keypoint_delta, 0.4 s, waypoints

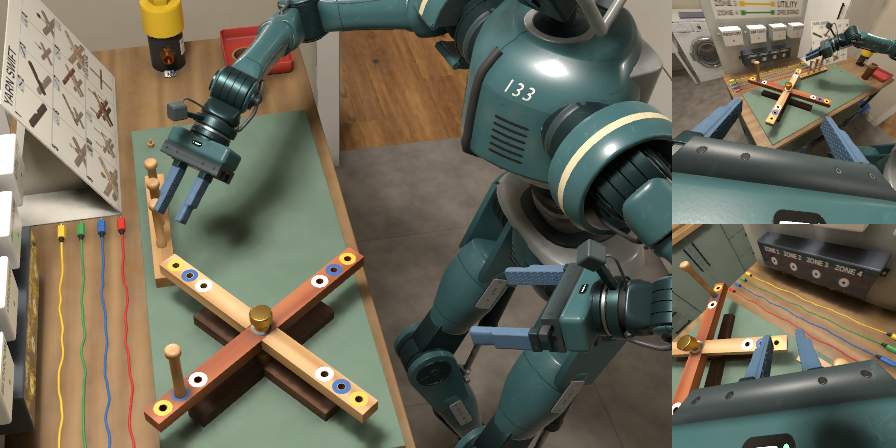R -253 1048 1142, -45 60 -67, -83 0 56, 32. L 190 891 804, -84 39 38, 45 11 88, 110. Base. Camera 1221, 0 69 73, 100 0 0

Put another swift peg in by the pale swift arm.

R468504644502502501501501501 L500500500 B500500500
